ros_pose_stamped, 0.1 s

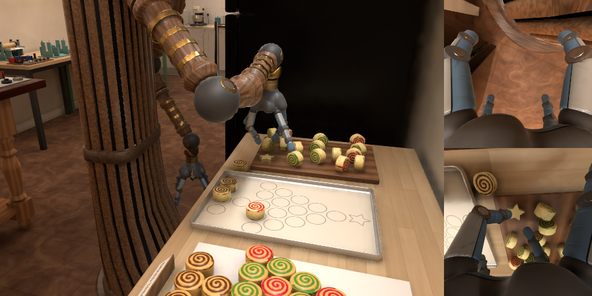R 447 -52 978, 0 0 -100, 80 61 0, 43, tips 0 -31 179, 146 0 158, 0 31 179, -146 0 157. L 66 298 524, -1 0 -100, -47 -88 0, 195, tips 0 110 179, 110 0 179, 0 -110 179, -110 0 179. Base. Camera 540 -1284 1442, -19 91 -38, 98 20 0
right_pose: {position: {x: 0.4469, y: -0.0520, z: 0.9778}, orientation: {x: -0.444, y: -0.896, z: 0.000, w: 0.001}}
right_gripper: {position: 0.0425}
right_thumb: {thumb_x: 0.0000, thumb_y: -0.0313, thumb_z: 0.1789}
right_index: {index_x: 0.1460, index_y: 0.0000, index_z: 0.1575}
right_middle: {middle_x: 0.0000, middle_y: 0.0308, middle_z: 0.1789}
right_ring: {ring_x: -0.1461, ring_y: 0.0000, ring_z: 0.1574}
left_pose: {position: {x: 0.0655, y: 0.2981, z: 0.5239}, orientation: {x: 0.971, y: -0.241, z: -0.003, w: 0.001}}
left_gripper: {position: 0.1954}
left_thumb: {thumb_x: 0.0000, thumb_y: 0.1097, thumb_z: 0.1789}
left_index: {index_x: 0.1097, index_y: 0.0000, index_z: 0.1788}
left_middle: {middle_x: 0.0000, middle_y: -0.1098, middle_z: 0.1788}
left_ring: {ring_x: -0.1098, ring_y: 0.0000, ring_z: 0.1788}
base: {forward: 0.0000, left: 0.0000, turn_left: 0.000}

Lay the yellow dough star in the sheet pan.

right_pose: {position: {x: 0.4473, y: -0.0526, z: 0.9543}, orientation: {x: -0.444, y: -0.896, z: 0.001, w: 0.002}}
right_gripper: {position: 0.0433}
right_thumb: {thumb_x: 0.0000, thumb_y: -0.0318, thumb_z: 0.1784}
right_index: {index_x: 0.1461, index_y: 0.0000, index_z: 0.1574}
right_middle: {middle_x: 0.0000, middle_y: 0.0317, middle_z: 0.1786}
right_ring: {ring_x: -0.1460, ring_y: 0.0000, ring_z: 0.1575}
base: {forward: 0.0000, left: 0.0001, turn_left: 0.000}
